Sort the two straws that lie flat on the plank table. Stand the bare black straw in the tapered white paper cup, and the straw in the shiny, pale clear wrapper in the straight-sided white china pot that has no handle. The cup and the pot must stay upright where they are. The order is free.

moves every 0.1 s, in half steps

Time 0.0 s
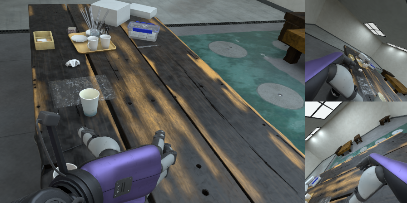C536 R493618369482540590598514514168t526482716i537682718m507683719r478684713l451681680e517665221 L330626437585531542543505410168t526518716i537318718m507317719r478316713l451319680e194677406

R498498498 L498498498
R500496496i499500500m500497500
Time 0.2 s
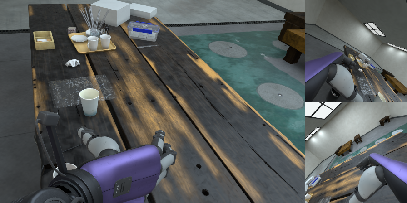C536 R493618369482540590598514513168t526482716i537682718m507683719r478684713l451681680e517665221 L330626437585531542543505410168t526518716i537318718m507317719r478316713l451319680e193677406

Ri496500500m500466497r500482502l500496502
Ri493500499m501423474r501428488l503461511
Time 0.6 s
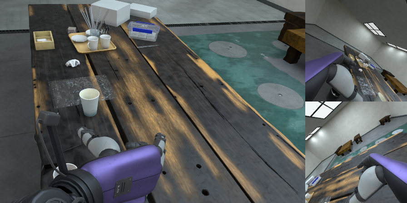C536 R493618369482540590598514514127t526481716i529682717m509588670r479588678l457605683e517665221 L330626437585531542543505410168t526518716i537318718m507317719r478316713l451319680e193677406

Rm503474449r503463422l509436421
Ri499500500r501494460l502484440
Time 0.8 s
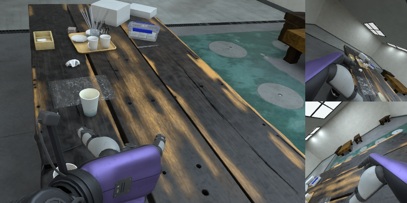C536 R493618369482540590598514513122t526481716i527683717m511576639r482570621l463565620e517665221 L330626437585531542543505410168t526518716i537318718m507317719r478316713l451319680e193677406

Rm501499490l500501478
Rm500500492r501500497l500503492
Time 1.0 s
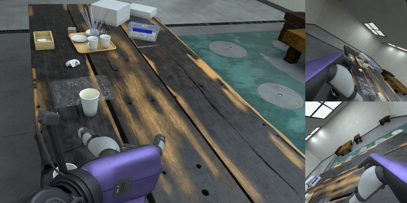C536 R493618369482540590598514513122t526481716i527683717m511576633r482570617l462567609e517665221 L330626437585531542543505410168t526518716i537318718m507317719r478316713l451319680e193677406

Rl501502495
Rm500500498l501500497
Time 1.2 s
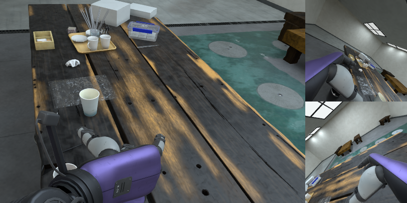C536 R493618369482540590598514513122t526481716i527683717m511576630r483570616l463569605e517665221 L330626437585531542543505410168t526518716i537318718m507317719r478316713l451319680e193677406

R498494502500496498500t500505501i500487502l501500498
R492482516498486490500t500512501i500481502
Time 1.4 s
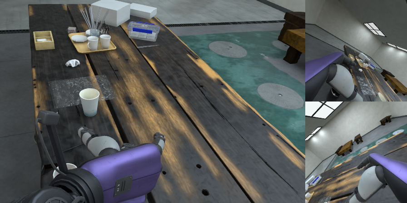C536 R492618369481540590598513514118t526483717i527679718m511576630r483570616l463568605e517665221 L330626437585531542543505410168t526518716i537318718m507317719r478316713l451319680e193677406

R486472532496474482500t500513501i500484501
R480466546494464476500t500513500i500488500 L500498498
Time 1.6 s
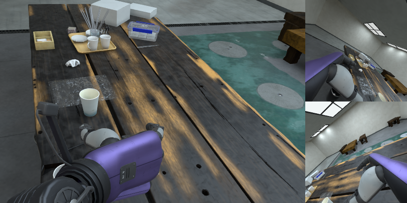C536 R490615374474545585596505526099t527494718i527663719m511576630r483570616l463569604e518664223 L330626437585531542543505410168t526518716i537318718m507317719r478316713l451319680e194677406

R476466552496458474500t500513500i500487500
R474472556498458472500t500513500i500487500
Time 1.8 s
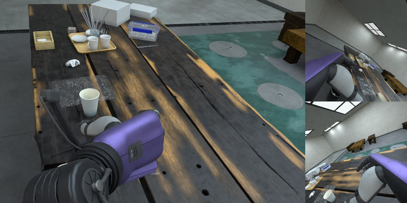C536 R488613379467550580592499538089t527501718i527657719m511576630r483570616l463569604e518662228 L330626437585531542543505410168t526518716i537318718m507317719r478316713l451319680e194677406

R474484556498458472500t500513500i500487500
R472498556498458474500t500512500i500488500
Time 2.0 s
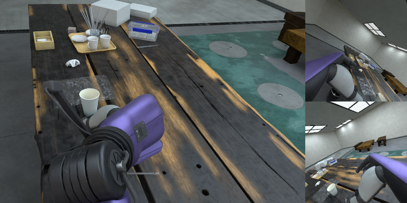C536 R484611386459559570581489557074t527511718i527646719m511576630r483570616l463569604e518661233 L330626437585531542543505410168t526518716i537318718m507317719r478316713l451319680e194677406

R472512556500460474500t500512500i500488500
R470526558502460474500t500511500i500488500
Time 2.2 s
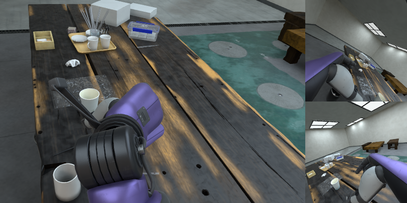C536 R481614392454565561569483570062t527518718i527638719m511576630r483570616l463569604e518660239 L330626437585531542543505410168t526518716i537318718m507317719r478316713l451319680e194677406

R470536560500460474500t500511500i500488495
R468550560500462474500t500510500i500488488
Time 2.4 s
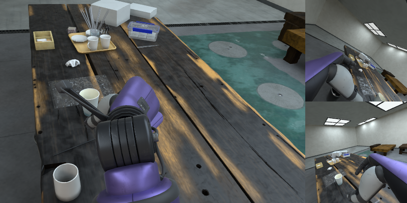C536 R477618398452571551555479581051t527525718i527629716m511576630r483570616l463569604e517661246 L330626437585531542543505410168t526518716i537318718m507317719r478316713l451319680e194677406

R468562560500462474500t500510499i502488480
R466576558498462474500t500510493i502490485
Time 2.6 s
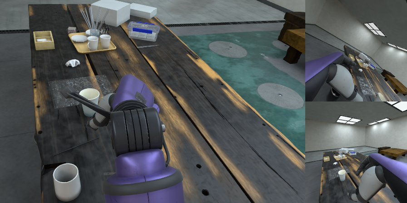C536 R475624402452575544543476587043t527530717i528622706m511576630r483570616l463569604e515662253 L330626437585531542543505410168t526518716i537318718m507317719r478316713l451319680e194677406

R466586560498462474500t500510488i502490492
R464590558498464474500t501509484i501490498
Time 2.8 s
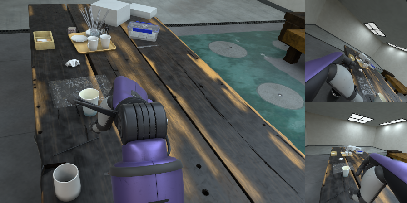C536 R471636409454583532521475594030t527539708i529614698m511576630r483570616l463569604e513664260 L330626437585531542543505410168t526518716i537318718m507317719r478316713l451319680e194677406

R466588554498466476500t502509485i501494500
R468582552498468476500t502510490i500496500
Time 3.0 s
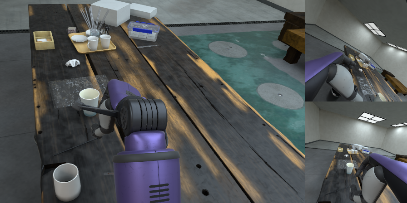C536 R468646415457587524505476597021t528545698i530610698m511576630r483570616l463569604e510665268 L330626437585531542543505410168t526518716i537318718m507317719r478316713l451319680e194677406

R468580550498468476500t501509496
R468576546498470476500t501507499
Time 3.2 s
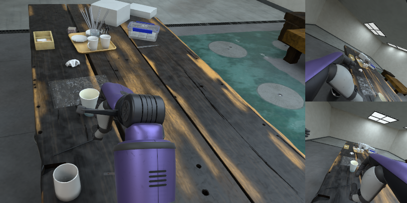C536 R465654420462591517490478597016t529551696i530610698m511576630r483570616l463569604e507666275 L330626437585531542543505410168t526518716i537318718m507317719r478316713l451319680e194677406

R468572542498472478500t500505500
R470568540498474478500t499493502i500498499
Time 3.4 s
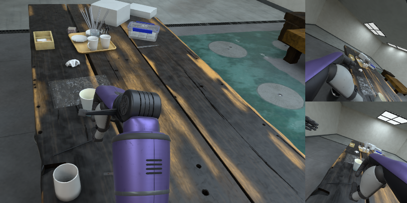C536 R463660423466593513481480596013t529553696i530610698m511576630r483570616l463569604e503666282 L330626437585531542543505410168t526518716i537318718m507317719r478316713l451319680e194677406

R472564538498474480500t500502500i500499500
R472560536498476480500
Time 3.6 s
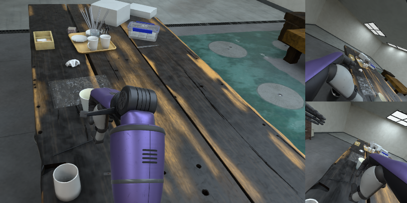C536 R460669428473596506466484593015t529551697i530609698m511576630r483570616l463569604e500665288 L330626437585531542543505410168t526518716i537318718m507317719r478316713l451319680e194677406

R474558534498478482500
R474552530500480482500
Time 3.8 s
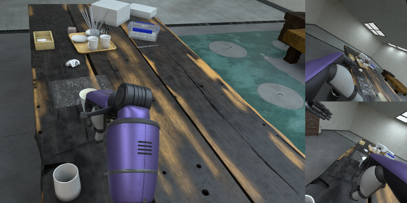C536 R458676432478598503457488590012t529555696i530609698m511576630r483570616l463569604e496665294 L330626437585531542543505410168t526518716i537318718m507317719r478316713l451319680e194677406

R476548528500480482500
R480544524500482484500t500501500e466490548
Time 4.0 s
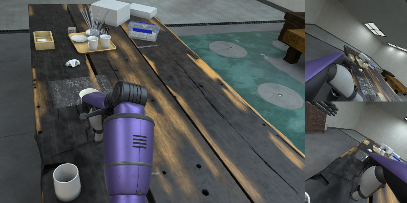C536 R456681435484599500449492586011t529555696i530609698m511576630r483570616l463569604e493664299 L330626437585531542543505410168t526518716i537318718m507317719r478316713l451319680e194677406

R480540522500484486500
R482536520500486488500
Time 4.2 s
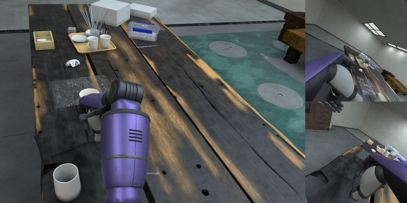C536 R455686437489599498444495582011t529555696i530609698m511576630r483570616l463569604e490662303 L330626437585531542543505410168t526518716i537318718m507317719r478316713l451319680e194677406

R484530516500488490500
R492514508
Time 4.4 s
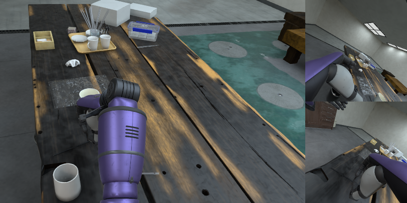C536 R454689439492600497440498580011t529555696i530609698m511576630r483570616l463569604e488662306 L330626437585531542543505410168t526518716i537318718m507317719r478316713l451319680e194677406

hold
R500494496
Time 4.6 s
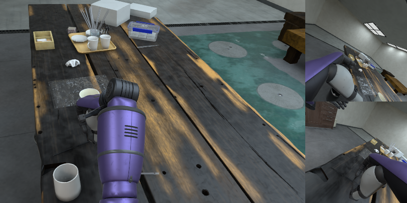C536 R454689439492600497440498580011t529555696i530609698m511576630r483570616l463569604e487661307 L330626437585531542543505410168t526518716i537318718m507317719r478316713l451319680e194677406

R498498496502500500500
R498500498
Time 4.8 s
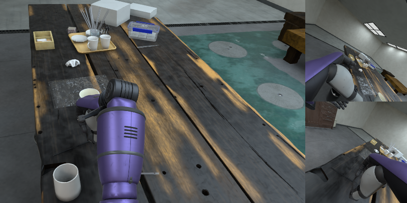C536 R454689439492600498440497580011t529555696i530609698m511576630r483570616l463569604e488662306 L330626437585531542543505410168t526518716i537318718m507317719r478316713l451319680e194677406

hold
hold
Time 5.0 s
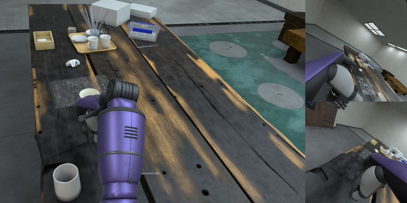C536 R454689439492600498440497580011t529555696i530609698m511576630r483570616l463569604e488662306 L330626437585531542543505410168t526518716i537318718m507317719r478316713l451319680e194677406

hold
R498496498
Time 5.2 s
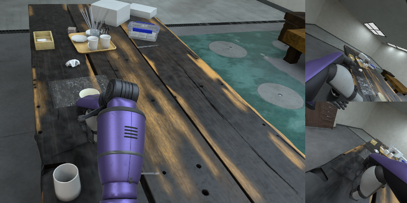C536 R454689439492600498440497580011t529555696i530609698m511576630r483570616l463569604e488662306 L330626437585531542543505410168t526518716i537318718m507317719r478316713l451319680e194677406

R498494496
hold
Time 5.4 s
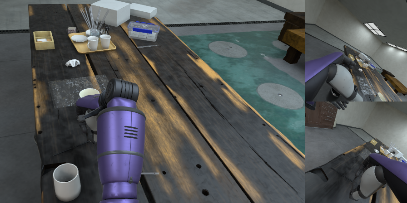C536 R454688439492600498440497580011t529555696i530609698m511576630r483570616l463569604e488662306 L330626437585531542543505410168t526518716i537318718m507317719r478316713l451319680e194677406

hold
hold
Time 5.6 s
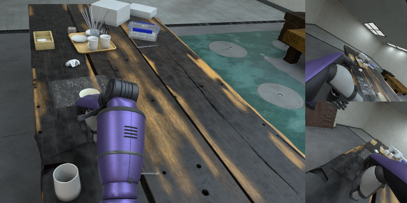C536 R454688439492600498440497580011t529555696i530609698m511576630r483570616l463569604e488662306 L330626437585531542543505410168t526518716i537318718m507317719r478316713l451319680e194677406

R500498498
R502504506
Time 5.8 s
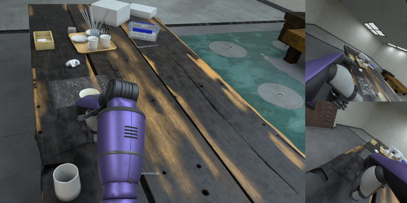C536 R454688439492600498440497580011t529555696i530609698m511576630r483570616l463569604e488662306 L330626437585531542543505410168t526518716i537318718m507317719r478316713l451319680e194677406

R506520524
R508536532500500498500
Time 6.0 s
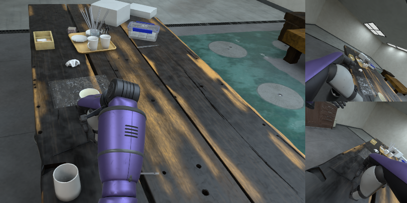C536 R455691442492600497440497580011t529555696i530609698m511576630r483570616l463569604e486662308 L330626437585531542543505410168t526518716i537318718m507317719r478316713l451319680e194677406

R504546522
R500538506
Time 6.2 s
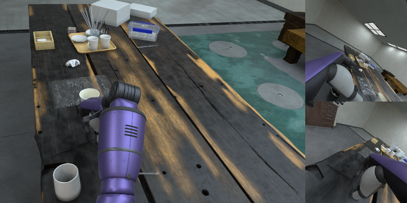C536 R455696444492600496440498580011t529556696i530609698m511576630r483570616l463569604e484662310 L330626437585531542543505410168t526518716i537318718m507317719r478316713l451319680e194677406

R498526498
R498516496
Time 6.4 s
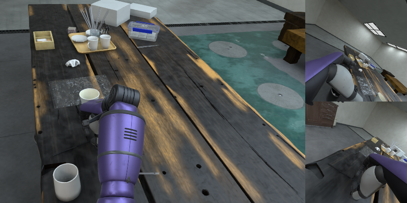C536 R455698444493600497440498580011t529556696i530609698m511576630r483570616l463569604e484664309 L330626437585531542543505410168t526518716i537318718m507317719r478316713l451319680e194677406

R498510496
R498506496
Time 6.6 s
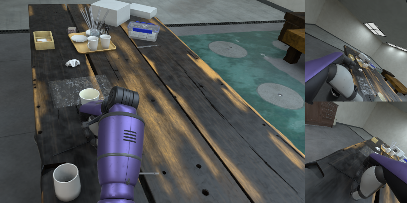C536 R455700444493600498440498580011t529556696i530609698m511576630r483570616l463569604e484665308 L330626437585531542543505410168t526518716i537318718m507317719r478316713l451319680e194677406

R500502498
hold
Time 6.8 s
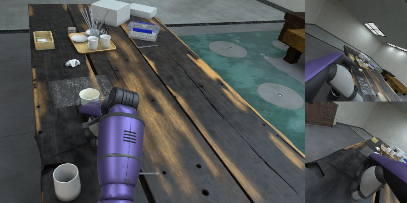C536 R455700444493600498440498580011t529556696i530609698m511576630r483570616l463569604e485666308 L330626437585531542543505410168t526518716i537318718m507317719r478316713l451319680e194677406

hold
hold
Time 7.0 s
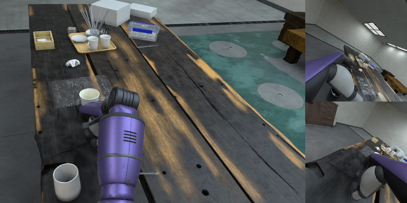C536 R455700444493600498440498580011t529556696i530609698m511576630r483570616l463569604e484666308 L330626437585531542543505410168t526518716i537318718m507317719r478316713l451319680e194677406

R498500498
R498502498
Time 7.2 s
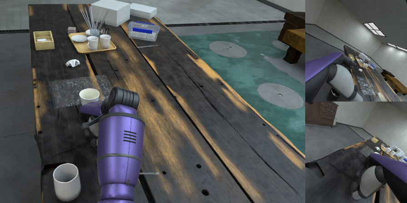C536 R455701444493600498440498580011t529556696i530609698m511576630r483570616l463569604e484666308 L330626437585531542543505410168t526518716i537318718m507317719r478316713l451319680e194677406

hold
R500500498
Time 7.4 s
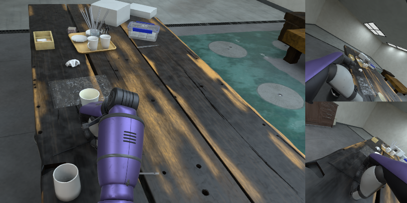C536 R455701444493600498440498580011t529556696i530609698m511576630r483570616l463569604e484666308 L330626437585531542543505410168t526518716i537318718m507317719r478316713l451319680e194677406

hold
hold
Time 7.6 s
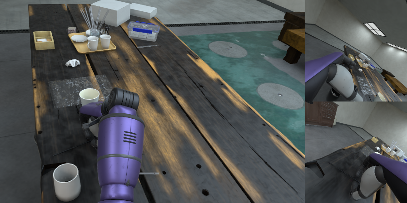C536 R455701444493600498440498580011t529556696i530609698m511576630r483570616l463569604e484666308 L330626437585531542543505410168t526518716i537318718m507317719r478316713l451319680e194677406

hold
hold
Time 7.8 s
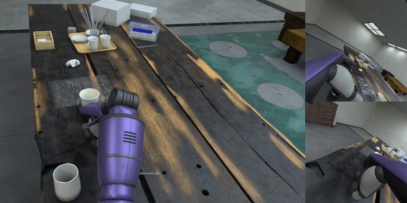C536 R455701444493600498440498580011t529556696i530609698m511576630r483570616l463569604e484666308 L330626437585531542543505410168t526518716i537318718m507317719r478316713l451319680e194677406

R498500498
R498502498
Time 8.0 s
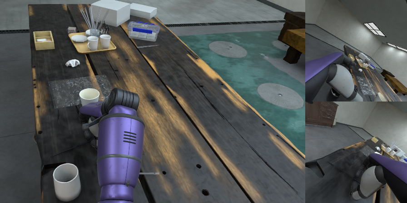C536 R455701444493600498440498580011t529556696i530609698m511576630r483570616l463569604e484666308 L330626437585531542543505410168t526518716i537318718m507317719r478316713l451319680e194677406

hold
R500502496
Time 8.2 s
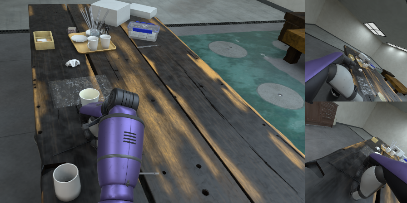C536 R455702444493600498440498580010t529556696i530609698m511576630r483570616l463569604e484666308 L330626437585531542543505410168t526518716i537318718m507317719r478316713l451319680e194677406

hold
Ri500499500
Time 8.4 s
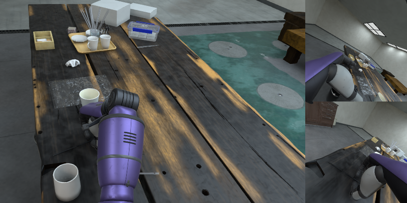C536 R455702444493600498440497580011t529556696i530609698m511576630r483570616l463569604e484667308 L330626437585531542543505410168t526518716i537318718m507317719r478316713l451319680e194677406

Rt500504500i500495500
hold
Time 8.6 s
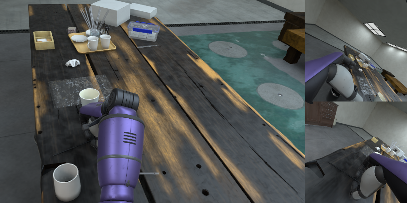C536 R455702444493600498440497580008t529557696i530607698m511576630r483570616l463569604e484667308 L330626437585531542543505410168t526518716i537318718m507317719r478316713l451319680e194677406

Rt500504500i501495500
Rt500503500i501495500
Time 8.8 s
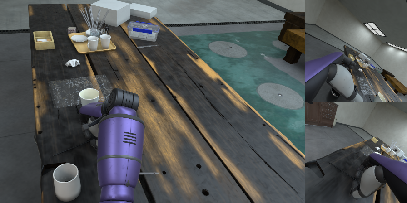C536 R455702444493600498440497580004t529560696i531605698m511576630r483570616l463569604e484667308 L330626437585531542543505410168t526518716i537318718m507317719r478316713l451319680e194677406

Ri501495500
Rt500502499i500495500
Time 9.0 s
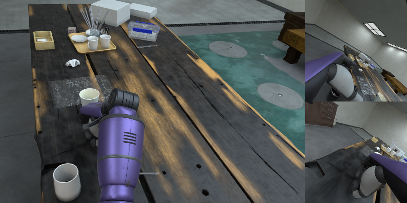C536 R455702444493600498440498580001t529561696i531601698m511576630r483570616l463569604e484667308 L330626437585531542543505410168t526518716i537318718m507317719r478316713l451319680e194677406

Rt500503499i500495500
Rt500503500i500496500
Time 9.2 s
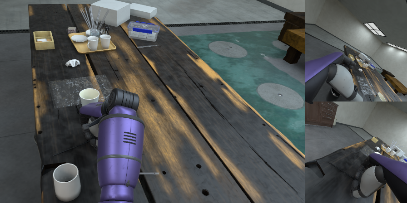C536 R455702444493600498440498580000t529562695i531600698m511576630r483570616l463569604e484667308 L330626437585531542543505410168t526518716i537318718m507317719r478316713l451319680e194677406

Rt500503500i500496500
Rt500503500i500496500
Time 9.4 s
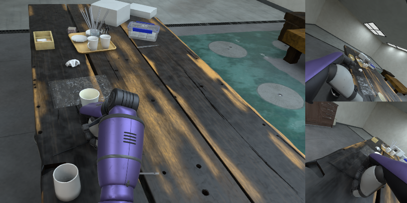C536 R455702444493600498440498580000t530565695i531597698m511576629r483570616l463569604e484667308 L330626437585531542543505410168t526518716i537318718m507317719r478316713l451319680e194677406

Rt500504500i500496500
Rt500504500i501496500
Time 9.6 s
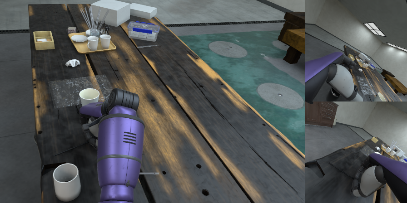C536 R455702444493600498440498580000t530566695i532596698m511576629r483570616l463569604e484667308 L330626437585531542543505410168t526518716i537318718m507317719r478316713l451319680e194677406

Rt500504500i501496500
Rt500504500
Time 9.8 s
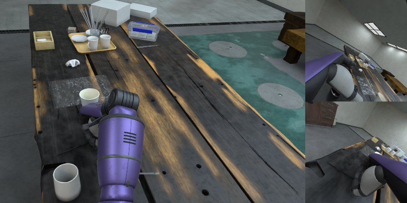C536 R455702444493600498440498580000t530569696i532593698m511576630r483570616l463569604e484667308 L330626437585531542543505410168t526518716i537318718m507317719r478316713l451319680e194677406

Rt500504500
R500492498t500502499i500498499m500501499r500501498l500500499
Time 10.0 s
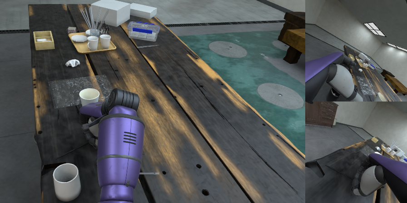C536 R455702444493600498440498580000t530570696i532593698m511576630r483570616l463569604e484666308 L330626437585531542543505410168t526518716i537318718m507317719r478316713l451319680e194677406

R500484498t500505497i500494497m500500495r500500495l500500495
R498474498t501507496i501492496m500499494r500500495l501501495
